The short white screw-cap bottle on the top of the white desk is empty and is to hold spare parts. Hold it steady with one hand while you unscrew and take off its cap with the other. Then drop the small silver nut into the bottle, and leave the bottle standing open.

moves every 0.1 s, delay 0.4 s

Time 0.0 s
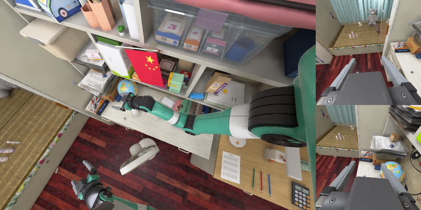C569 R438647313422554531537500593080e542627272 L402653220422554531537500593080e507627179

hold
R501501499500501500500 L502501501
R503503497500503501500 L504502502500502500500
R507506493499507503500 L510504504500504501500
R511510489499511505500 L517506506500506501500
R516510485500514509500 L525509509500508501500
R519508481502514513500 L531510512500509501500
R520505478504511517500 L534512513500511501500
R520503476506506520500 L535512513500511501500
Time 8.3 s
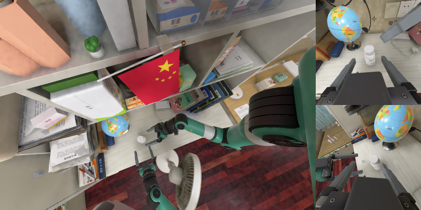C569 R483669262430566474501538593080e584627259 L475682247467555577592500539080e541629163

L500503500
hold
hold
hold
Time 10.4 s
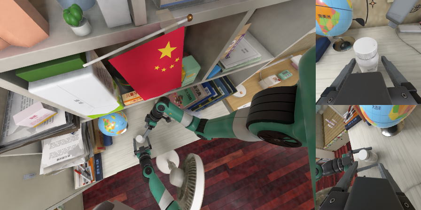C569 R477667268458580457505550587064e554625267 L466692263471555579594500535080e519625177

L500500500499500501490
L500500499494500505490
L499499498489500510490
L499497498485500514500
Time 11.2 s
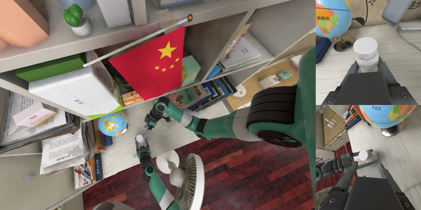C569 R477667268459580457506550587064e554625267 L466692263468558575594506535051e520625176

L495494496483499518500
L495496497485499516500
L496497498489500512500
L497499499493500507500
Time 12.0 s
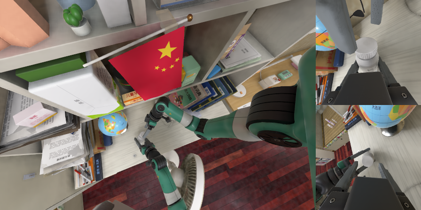C569 R477667268459580457506550587064e554625267 L464689261445565552583551524051e522625178

hold
R498503498501500500500
R497506497
R494511494502500501500
R492515492503500501500
R492515492
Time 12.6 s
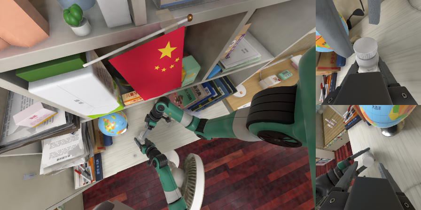C569 R477667268459580457506550587064e554625267 L464689261443565550581554522051e522625178

R494511493502499500500
R497507496
hold
hold
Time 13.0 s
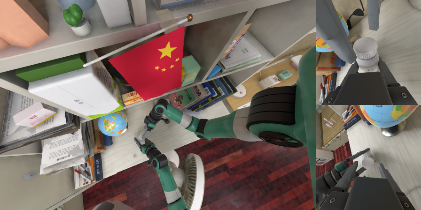C569 R475670266458581459505548588064e554626266 L464689261443565550581554522051e522625178

R500500500500500500460
R500500500500500500460
R500500500500500500460
R500500500500500500460
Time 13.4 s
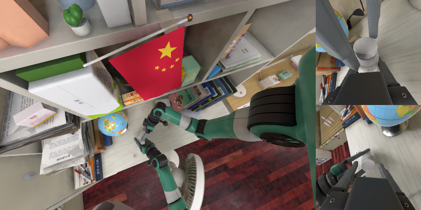C569 R473673264458581460505546589064e554626266 L464689261443565550581554522051e522625178

R500500500500500501460
R500500500500500500490
R500500500501499501490
R500500500505491505490
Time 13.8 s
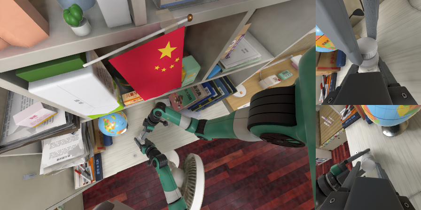C569 R473673264458582460505546589042e554625266 L464689261443565550581554522051e522625178

R500499500510481510500
R500500500518466517500
R500499500523455522500
R500500500527448526500
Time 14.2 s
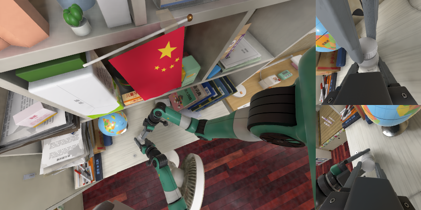C569 R473673264458581460504546589041e554626266 L464689261443565550581554522051e522625178

R500499501529445527500
R500500501529444527500
R500500501530444527500 L500500500499500501500
R500500500529444528500
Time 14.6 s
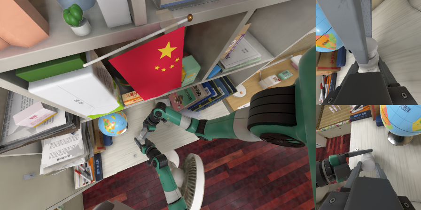C569 R473673264458581460469529591041e554626266 L464689261443565550581553523051e522625178

R500499500529444528500
R500499500529444528500
R500499500530444527500
R500499500530444527500
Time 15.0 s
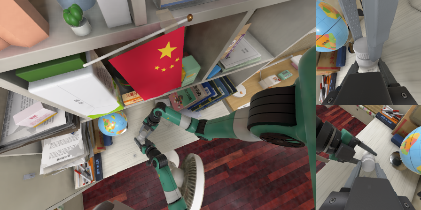C569 R473673265458581460418485555041e554626266 L464689261443565550581553523051e522625178

R500500500530444527500
R500500500529443527500
R500500501529443527500
R500500501530444527500
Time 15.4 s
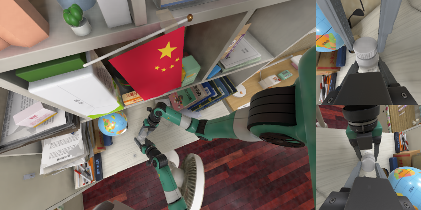C569 R473673265457581460415449486041e554626266 L464689261443565550582553523051e522625178

R500500501530444527500
R500500501530444527500 L500500499
R500500501530444527500
R500500501530444528500
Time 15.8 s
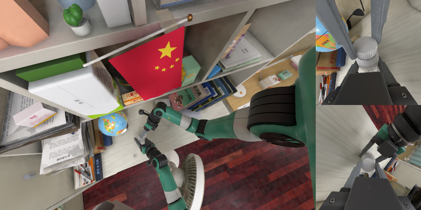C569 R473673265458581459464444426041e554626266 L464689261443565550582553523051e522625178

R500500501530444528500
R500499501530444528500
R500499501530444528500
R500499501530444528500
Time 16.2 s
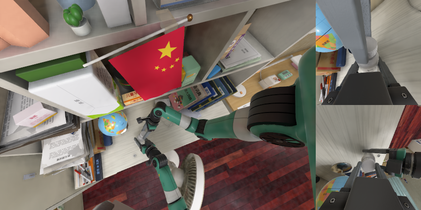C569 R474673265458581459534472410041e554625266 L464689261443565550581554522051e522625178

R500499501529446528500
R500499501525453524500
R500499501519463519500
R501498501512477511500
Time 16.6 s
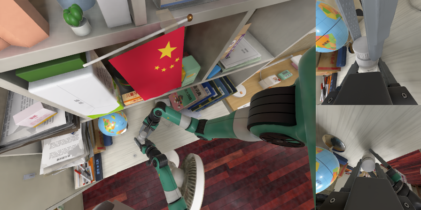C569 R474672265459581459584518449041e554625266 L464689261443565550581554522051e522625178

R501497502
R502497501502496502500
R501498501
hold
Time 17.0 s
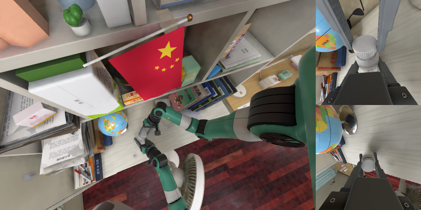C569 R474672265458582460586549510041e554626266 L464689261443565549581554522051e522625179

hold
R501498501
R503495503500501499500
R508492506500506495500
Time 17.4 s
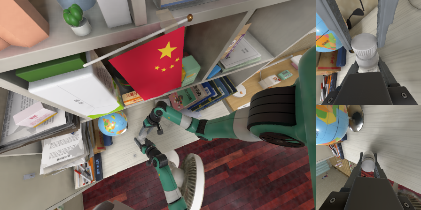C569 R474671265458581460582553521041e555626266 L464689261443565550581554522051e522625178

R513492509499511490500 L500500500501500499500
R523498511499515485500 L500501500503500497500
R531507511498517483500 L501501501505500494500
R533517508498516484500 L502502501509500490500
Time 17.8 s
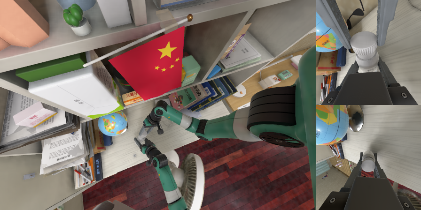C569 R475670266458582460583552520041e555626266 L464689261443565550581554522051e522625178

R529526503499515485500 L503502502513501486500
R522534498499514486500 L503503502516501483500
R516540494499514486500 L503504502518500482500
R512545491499514487500 L503504503518500482500
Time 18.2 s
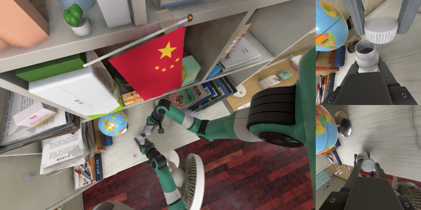C569 R483670269465587465592539505041e556626265 L464689261446566552583550524051e522625178

R510546491499514487500 L502505503518500482500
R509543492499515486500 L502504502516500483500
R508536494499515485500 L501503502514500485500
R506525497499513487500 L501502502510500490500
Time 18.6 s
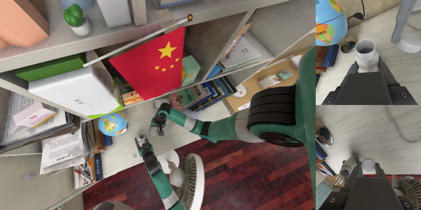C569 R490682269475592469597523488041e560626264 L466690262459565564591528530051e522626176

R503514499500509491500
hold
R500502500500502498519 L500500500501500499529
hold
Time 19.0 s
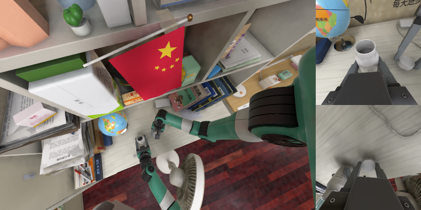C569 R493696266485595471596506472041e558626264 L466692262470559575594505533051e520625176

L500501500500500500500
R500500500
hold
hold
